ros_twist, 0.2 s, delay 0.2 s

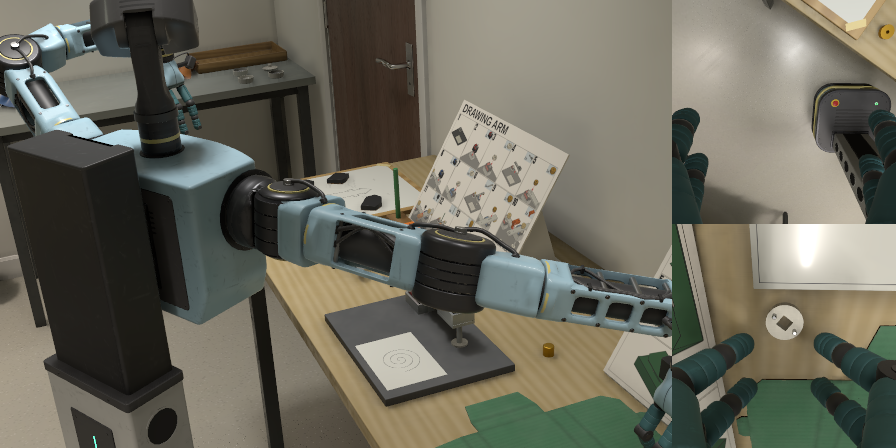R 238 -750 48, 4 7 -100, -87 49 0, 40, tips 19 -28 131, 19 28 131, -19 28 131, -19 -28 131. L 406 426 290, 0 0 -100, 0 -100 0, 112, tips 19 66 131, 19 -66 131, -19 -66 131, -19 66 131. Base. Camera -742 -1055 830, 68 61 -40, 64 -76 -8

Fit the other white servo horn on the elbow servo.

right_twist: {linear: {x: -0.005, y: -0.005, z: -0.064}, angular: {x: 0.00, y: 0.00, z: 0.00}}
right_gripper: {position: 0.040}
right_thumb: {thumb_x: 0.000, thumb_y: 0.000, thumb_z: 0.000}
right_index: {index_x: 0.000, index_y: 0.000, index_z: 0.000}
right_middle: {middle_x: 0.000, middle_y: 0.000, middle_z: 0.000}
right_ring: {ring_x: 0.000, ring_y: 0.000, ring_z: 0.000}
left_twist: {linear: {x: 0.000, y: 0.000, z: 0.000}, angular: {x: 0.00, y: 0.00, z: 0.00}}
left_gripper: {position: 0.112}
left_thumb: {thumb_x: 0.000, thumb_y: 0.000, thumb_z: 0.000}
left_index: {index_x: 0.000, index_y: 0.000, index_z: 0.000}
left_middle: {middle_x: 0.000, middle_y: 0.000, middle_z: 0.000}
left_ring: {ring_x: 0.000, ring_y: 0.000, ring_z: 0.000}
cmd_vel: {linear: {x: 0.000, y: 0.000}, angular: {z: 0.00}}
